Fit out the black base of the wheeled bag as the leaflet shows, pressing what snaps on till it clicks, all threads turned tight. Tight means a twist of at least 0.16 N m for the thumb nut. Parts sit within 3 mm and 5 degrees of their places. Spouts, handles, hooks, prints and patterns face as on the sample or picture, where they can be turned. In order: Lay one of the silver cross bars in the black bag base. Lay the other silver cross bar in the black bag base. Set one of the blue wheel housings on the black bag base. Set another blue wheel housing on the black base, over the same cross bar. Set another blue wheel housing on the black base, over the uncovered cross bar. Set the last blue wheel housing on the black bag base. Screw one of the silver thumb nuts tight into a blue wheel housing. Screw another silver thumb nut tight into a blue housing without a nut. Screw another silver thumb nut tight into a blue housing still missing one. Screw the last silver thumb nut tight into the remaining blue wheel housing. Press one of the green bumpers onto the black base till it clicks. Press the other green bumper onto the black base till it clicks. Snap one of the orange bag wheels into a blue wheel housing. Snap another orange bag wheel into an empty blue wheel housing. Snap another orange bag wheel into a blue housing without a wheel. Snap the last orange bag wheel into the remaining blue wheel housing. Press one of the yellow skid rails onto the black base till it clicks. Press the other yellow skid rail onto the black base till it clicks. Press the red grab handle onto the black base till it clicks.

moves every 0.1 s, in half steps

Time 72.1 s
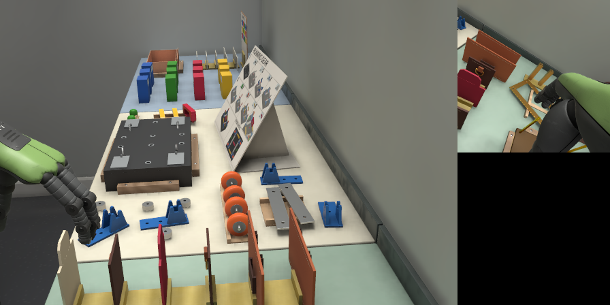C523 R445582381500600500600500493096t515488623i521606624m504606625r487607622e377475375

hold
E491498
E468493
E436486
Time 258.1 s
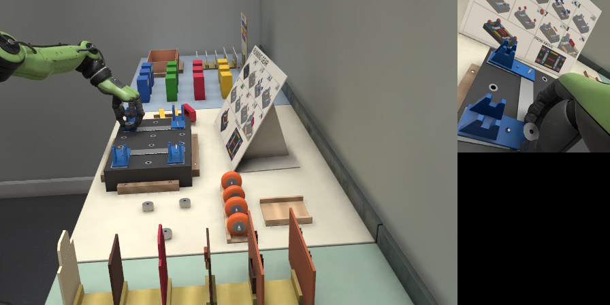C523 R430624590503600499597497475021t515525624i524561625m506561625r490540566e373561530

R498500501501512502500t504533487i498486494m499487493r500500497
R500500500503524503500t504535485i498484493m499485492r500500497
R502500499503540503500t504534486i497483493m499484492r500500497
R502500499504554505500r500500497
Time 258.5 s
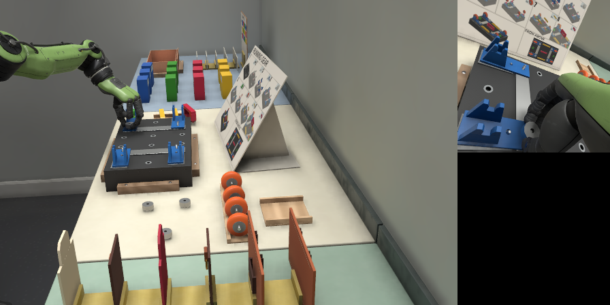C523 R430624590501600500591499459016t513529624i524560624m506560624r490540562e372562535

R500498500501560504500t505530488i497486495m500486494r500500497
R499498498501562504500t508532487i497486495m500485493r500500497
R499500498501562502500t511534486i497486495m499483492r500501497
R499500498500562500500t514534486
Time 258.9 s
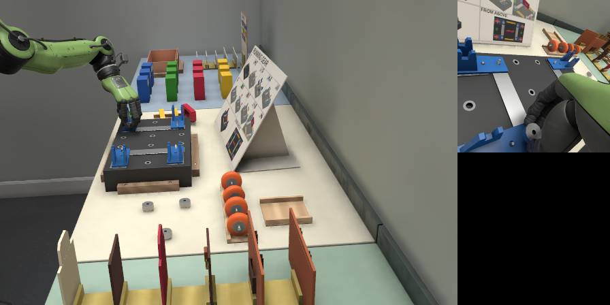C523 R430624590499600502564502423015t505529623i523557624m506562625r490541558e373561548

R499498498497562500500t517534486i498488495r500501498
R499498498497562500500
R501498502497560500500t520533486i497486494r500501499
R503498503497554500500t520531486i496483492m502489494
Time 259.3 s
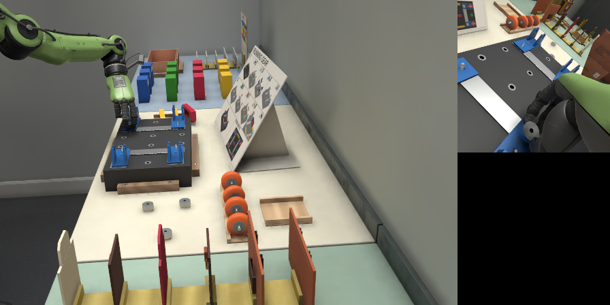C523 R429624589500600500525500403010t505533622i525559625m504556623r490542556e374555563

R504498502499542498500
R508496503502526499500t521529487i495481492m501491496r500501499
R510496502502512499500
Rt522528487i494480491m499490495
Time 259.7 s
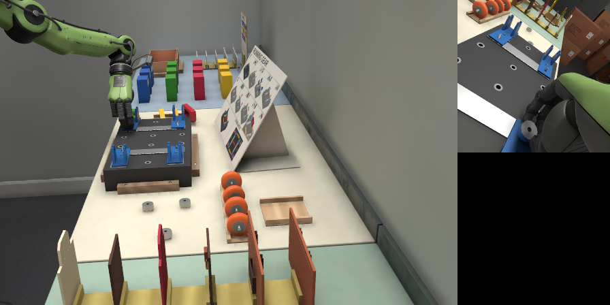C523 R428624589499600498503498400007t506535621i526560625m506555623r490543556e376548572

hold
Rt522528487i493479490m500492496
Rt515522492i492482492m500496498
R514498504t506507498i495494498m500499500
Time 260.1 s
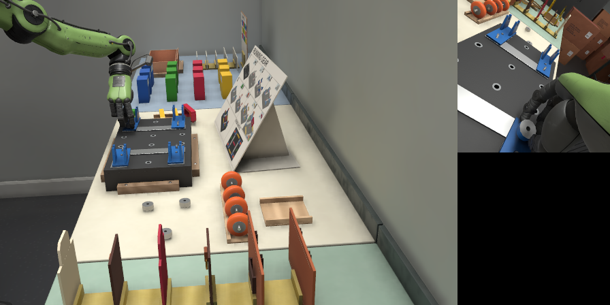C523 R428624589499600498503498400005t507535622i529559625m505552621r490543555e376548572

Rt499499500i499501500m500502501
Rt500498500i501501500m500503501
Rt501497500i501502500m500504500
Rt501496500i500503500m500505500
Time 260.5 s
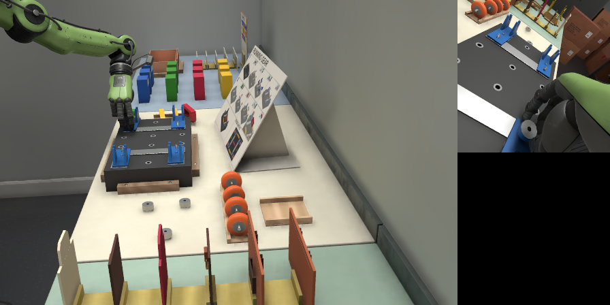C523 R428624589499600498503498400010t505533621i528562625m505555623r490543555e376548572

Rt506490501i499509499m501513501r500498504
Rt509489502i497507500m501515502r500497506
Rt507494502m502513502r500498508
Rt504499501i497501500m501504501
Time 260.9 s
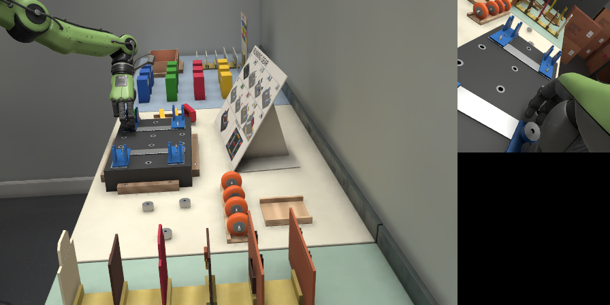C523 R430624589500600499503499400032t512522623i527570625m506570624r490541560e376548572

R499500501500500500500t502501501i498500500m500499500r500500504
hold
hold
Rr500500501
hold
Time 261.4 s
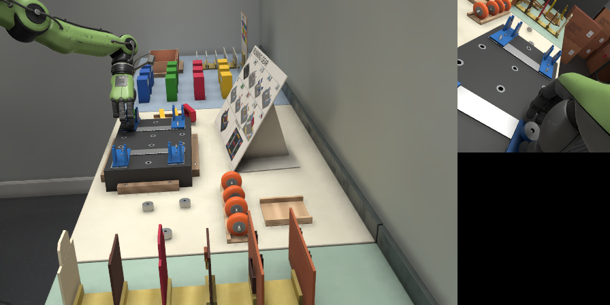C523 R430624589500600499503499400032t515523624i524570625m506571625r490540566e376548572

R500496500t500499500i500501500
R501484502497500500500
R506472500497496500500
R520466504501476502500
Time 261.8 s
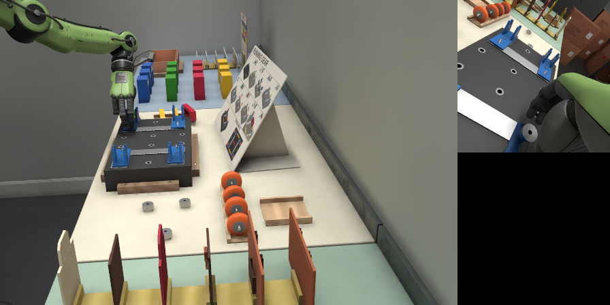C523 R430622590500600498503498400033t515523624i524571625m506571625r490540566e377548571

R535466509507454502500
R542468514507440502500
R539474517507434502500
R533476516503436500500
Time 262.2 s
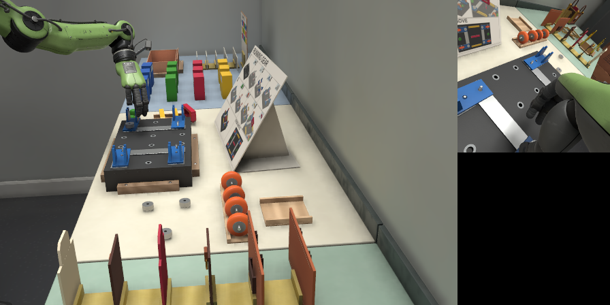C523 R438614592498600502543502410034t515522624i524571625m506571625r490540566e378552561

R526476517502442499500
R518480514499456498500
R508486509499470498500
R502494506
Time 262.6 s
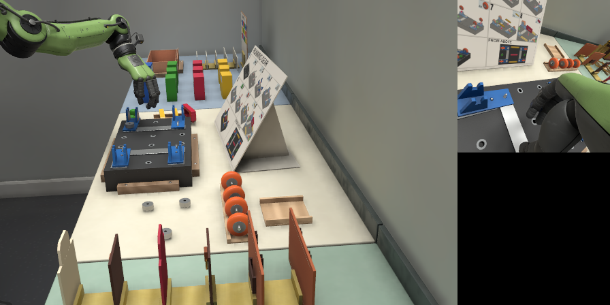C523 R442610595498600501571502429034t515522624i524571625m506571625r490540566e379553554

R501498504500496500500
hold
R500500500
B500500499
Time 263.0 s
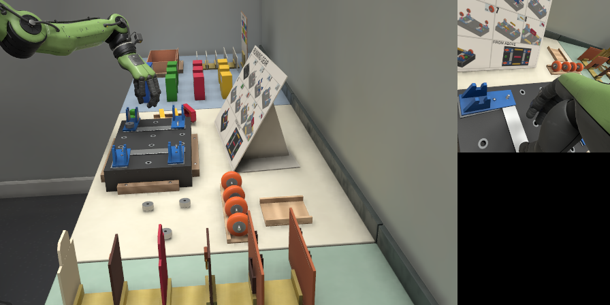C523 R442610596498600501572502431034t515522624i524571625m506571625r490540566e379553554

B500500490
B500500475
R500500497 B500500457
R502500496 B500500443
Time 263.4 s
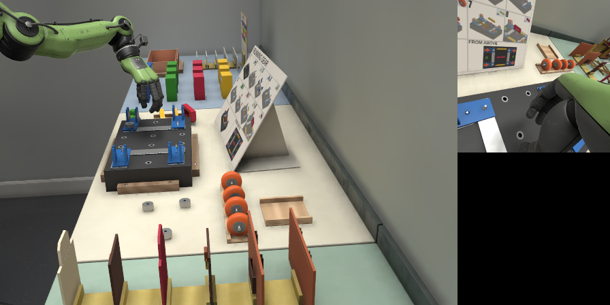C523 R447610580498600501565501424034t515522624i524571625m506571625r490540566e380553547

R501500496 B500500436
B500500435
B500500440
B500500450
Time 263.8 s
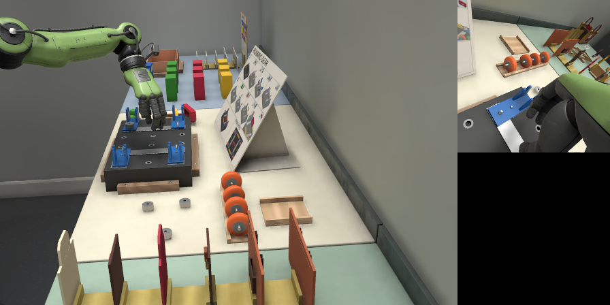C523 R453610550499600501552502415034t515522624i524571625m506571625r490540566e381553526

B500500466
R499500502 B500500484
R498498503 B502500491
R498498503 B508500484
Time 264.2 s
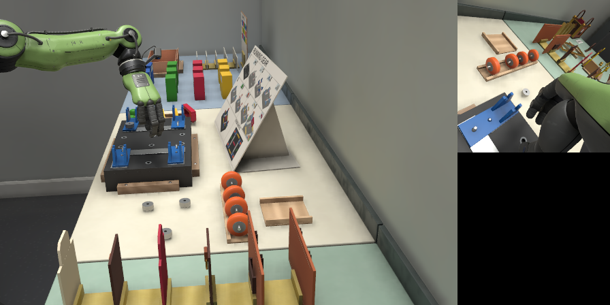C523 R454610538499600501546502411034t515522624i524571625m506571625r490540566e381553519

B515500468
R503502499 B521499454
B526499442
R501502498 B530498434
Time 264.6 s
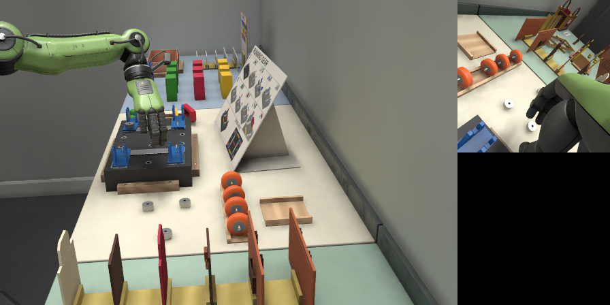C523 R459610519499600501532502405034t515522624i524571625m506571625r490540566e384553512

R500500500 B533498428
R501500498 B534498425
B534498427
B532498430
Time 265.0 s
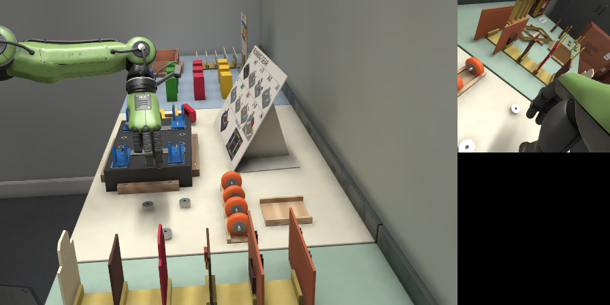C523 R461610490499600501511501401034t515522624i524571625m506571625r490540566e386553500

B529498436
B525498445
B520499458
R498498502 B513499473
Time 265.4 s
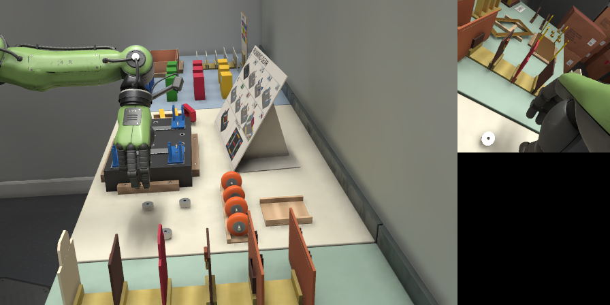C523 R459610470499600502495502400034t515522624i524571625m506571625r490540566e386553490

R498498504 B506500487
hold
R496498502
R498498500
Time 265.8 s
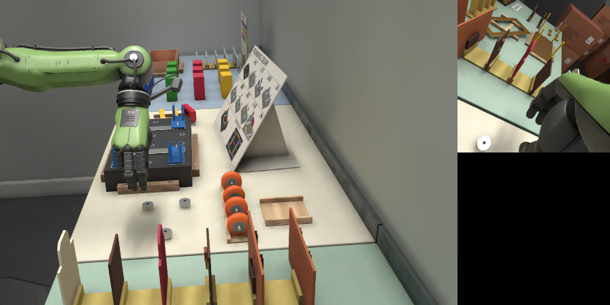C523 R458610469500600502494502400034t515522624i524571625m506571625r490540566e386553489

hold
hold
hold
hold
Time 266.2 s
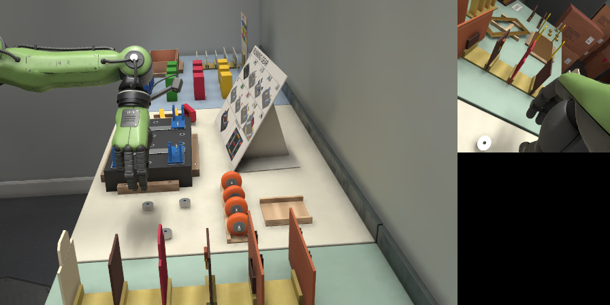C523 R458610469499600502494502400034t515522624i524571625m506571625r490540566e386553489

R504506500500490500500
R510516500500478500500
R518528500500460500500
R524538500498444500500
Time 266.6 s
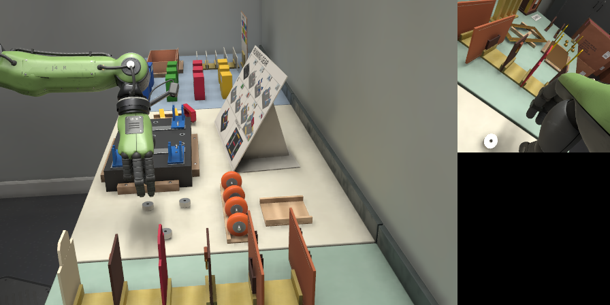C523 R461614468499600502516502401034t515522624i524571625m506571625r490540566e384554488

R526540502496434498500
R526542506494430498500
R524540508492432498500
R518542508490438496500
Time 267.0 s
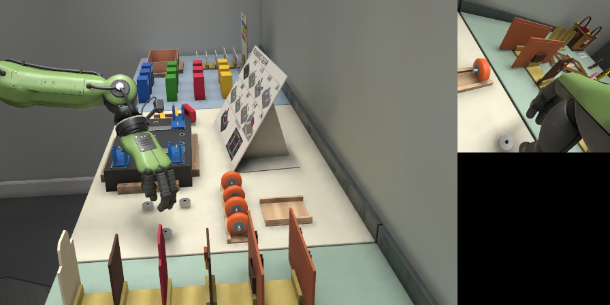C523 R466622469499600497557498418034t515522624i524571625m506571625r490540566e379557487

R510540506496460496500
R504536504500482500500
R502522504
R500508502
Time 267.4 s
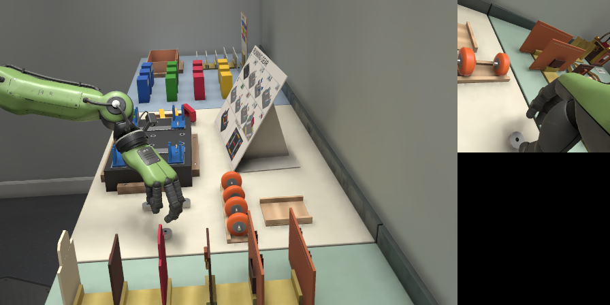C523 R467629470501600495571496430034t515522624i524571625m506571625r490540566e379558488

hold
hold
hold
hold
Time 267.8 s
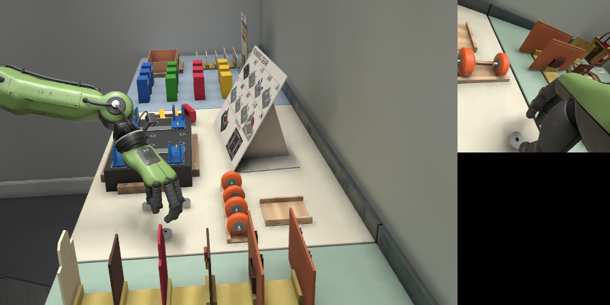C523 R467629470501600495571496430034t515522624i524571625m506571625r490540566e378558488

R502506498502504500500
R502514498504508500500
R502528500506506500500
R502536498506502500500
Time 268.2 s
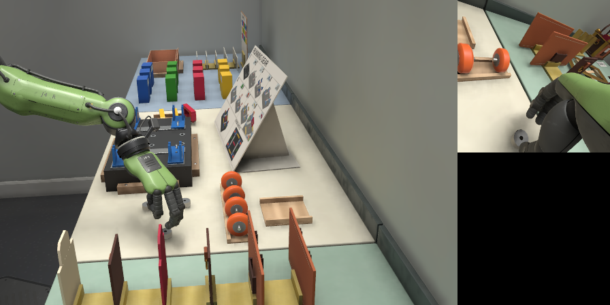C523 R468634469501600499568499427034t515522624i524571625m506571625r490540566e381558490

R500536500504496500500
R498530500502492500500
R498524500500492500500
R500516500500494500500
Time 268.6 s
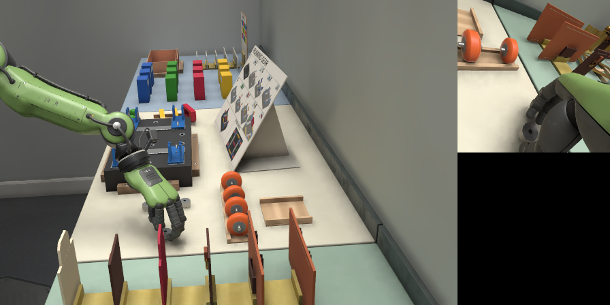C523 R468640469501600500572500430034t515522624i524571625m506571625r490540566e384557494

R500508500500496500500
hold
hold
hold
Rt500505500i500496500m500496500
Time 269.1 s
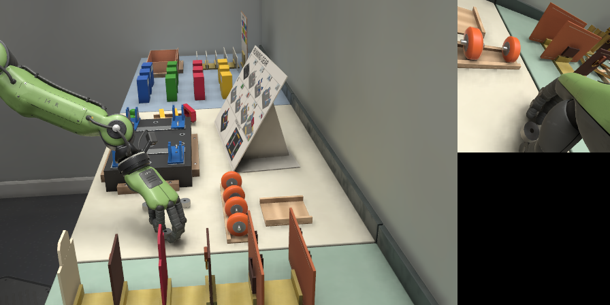C523 R468641469501600500573500431033t515522624i524571625m506571625r490540566e385557494

hold
Ri500496500m500496500
Rt500504500i500496500m500496500
Rt500504500i500496500
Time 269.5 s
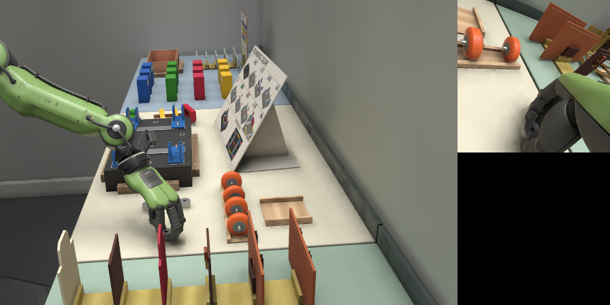C523 R468641469501600500573500431022t515528624i524565625m506565625r490540566e385557494

Rt500504500i500496500m500496500
Rt500499500i499495500m500501500
Rt500503499i499499500m500499500
Rt501509498i499498499m500498499r500500497
Rt501509498i500499499
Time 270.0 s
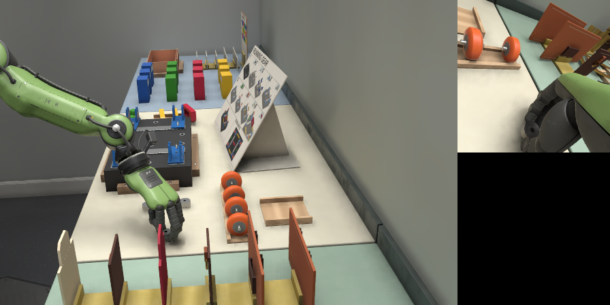C523 R468640469501600500573500431020t515529624i524564626m506564625r490540565e385557494

Rt500505499r500500497
Rt500505499i499497499r500500497
Rm500497499r500500497
Rt500507498i499496499m500496499r500500497
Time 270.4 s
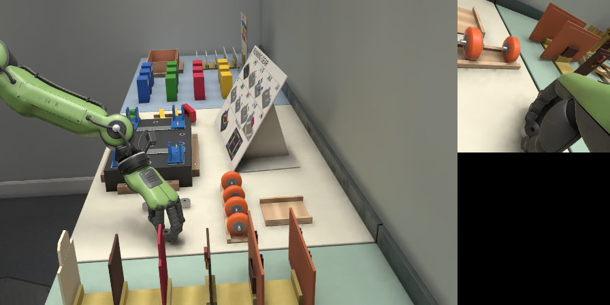C523 R468641469501600500573500431020t515530624i524564625m506564625r490540562e385557494

Rr500500497
R500494500r500501498
R502486500498500500500r500501498
R498474494496500498500i500496499
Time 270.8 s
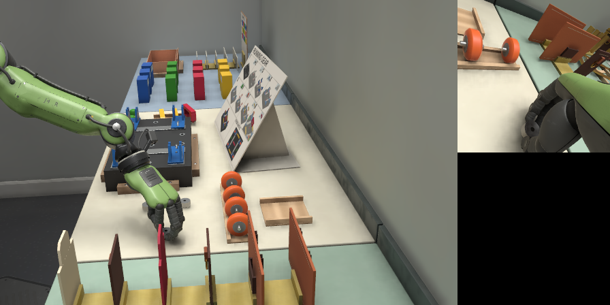C523 R468639469501600499573499431019t515530624i523564625m506564625r490541558e384557494

R490460488492498496500t500508498r500501498
R476450484488494494500
R464446484486490492500r500501499
R452448495486484494500t501509498i499495499m500495498
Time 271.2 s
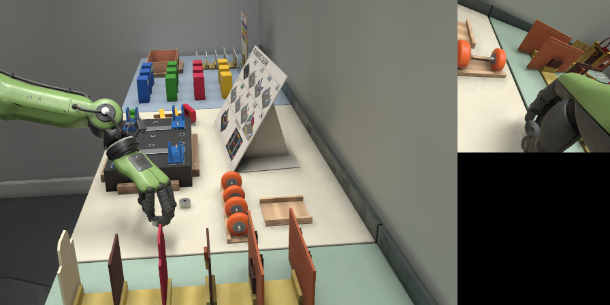C523 R463629466505600492575491435019t515530624i524564625m506564625r490542556e372559482

R444450511488480494500
R434452529490478496500
R429456543494476498500
R427464551496476500500
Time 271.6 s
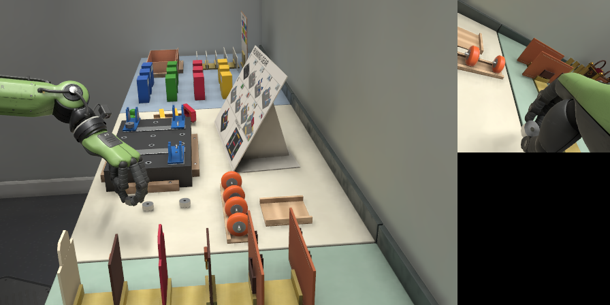C523 R450619470510598485584484448019t515530624i524564625m506564625r490543556e357554466

R431472553498478502500
R443480547500484504500
R458488535500490504500
R478496520500494502500
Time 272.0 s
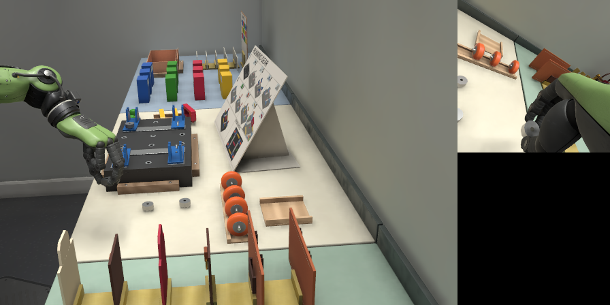C523 R438614479510598485590485459019t515530624i524564625m506564625r490543556e350547458

hold
R498502502
R498502502
hold
R500496502
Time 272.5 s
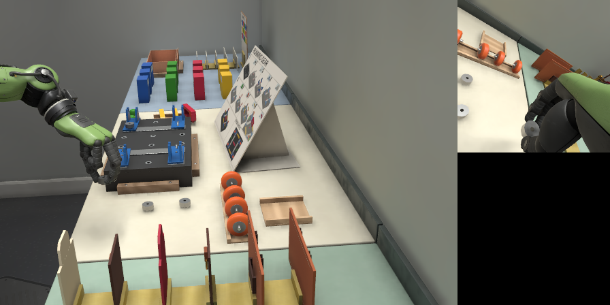C523 R437614480509599486591485460019t515530624i524564625m506564625r490543556e349547458

R500482500500500500500e500482500
R500466500e500464500
R500454500e500454498
R500452500e500454498
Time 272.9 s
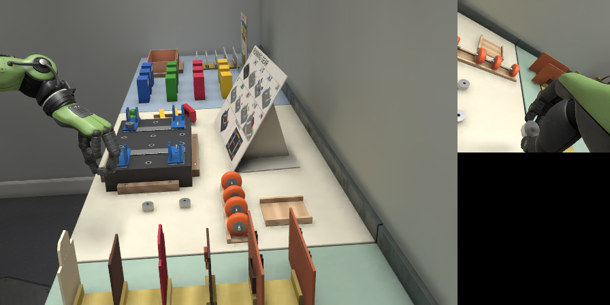C523 R437607480510598486591485460019t515530624i524564625m506564625r490543556e349541458

R500458500e500456500
R500472500e500470502
hold
hold
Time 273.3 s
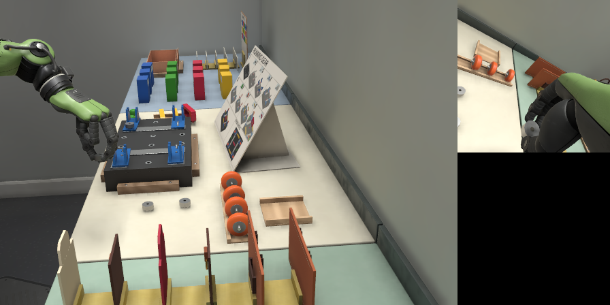C523 R437601480509599486591486460019t515530624i524564625m506564625r490543556e349535458

hold
hold
hold
B500500505
B500500512
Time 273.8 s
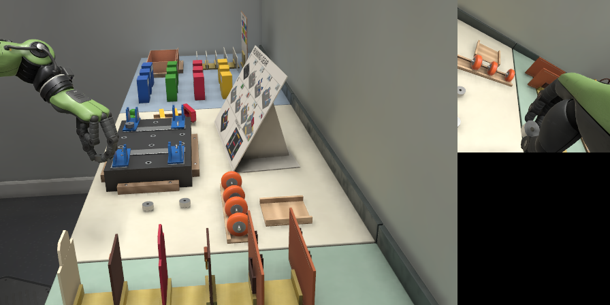C523 R437601480509599486591486460019t515530624i524564625m506564625r490543556e350535458

B500500514
B501500510
B505500512
B513500524
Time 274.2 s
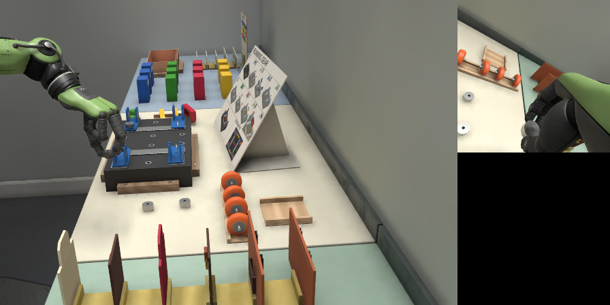C523 R440601486510599486592485464019t515530624i524564625m506564625r490543556e354535461

R502500502 B521501540
R508502506 B528501553
R507502509 B533502562
B537502569
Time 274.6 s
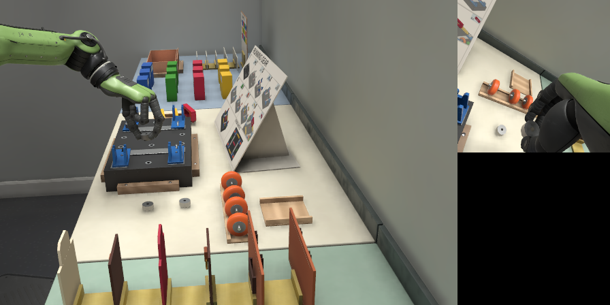C523 R459601513512599488596486478019t515530624i524564625m506564625r490543556e376535475

R499498504 B538502572
B537502571
B535502567
B531502559
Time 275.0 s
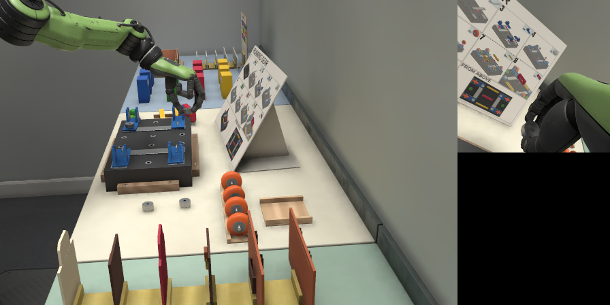C523 R477601556514599490599486499019t515530624i524564625m506564625r490543556e405535502

B526501548
Rt499509498 B519501535
R496498496 B510501519
R497498494
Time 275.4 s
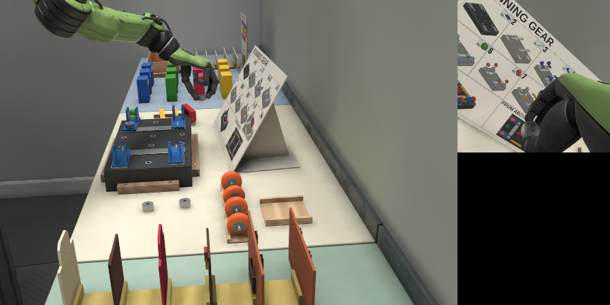C523 R483601580515599492599486510019t514530624i524564625m506564625r490543556e417535518

R496498491
hold
hold
Rt501510498i500496499
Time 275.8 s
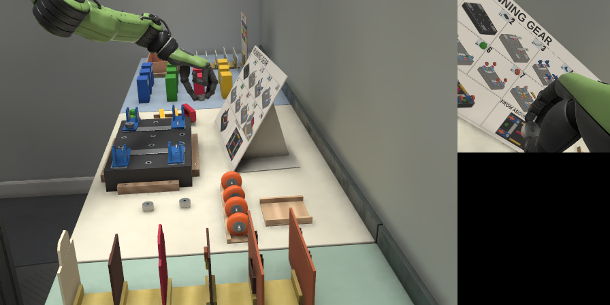C523 R483601579515599492599486509019t514530624i524563625m506564625r490543556e417535517

hold
hold
hold
R499506490500496500500
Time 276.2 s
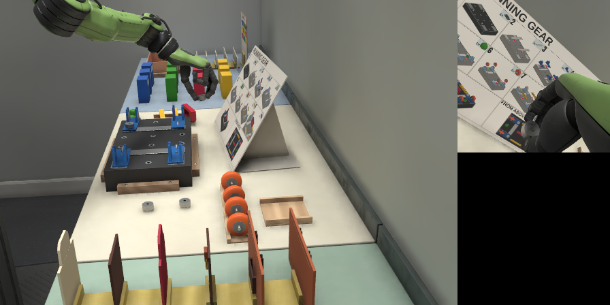C523 R483601579515599492598486509018t514530625i524563625m506564625r490543556e417535517

R498514478500490500500
R493524458499482502500
R488532439498474504500t502509497
R477536429499468511500
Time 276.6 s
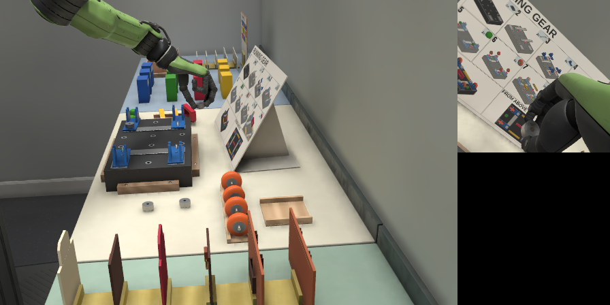C523 R482605573515599493597487519018t514530625i524563625m506564625r490543556e418526511

R468536426500464516500
R458532427500464521500
R450528432500466525500
R450530441504470522500
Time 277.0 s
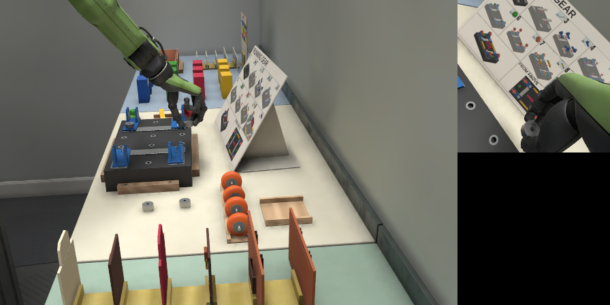C523 R473613555502600495589501546018t516530624i524563625m506564625r490543556e423510505

R456530451505478516500
R472526471505488507500
R487520491504496500500
R497512501504500497500
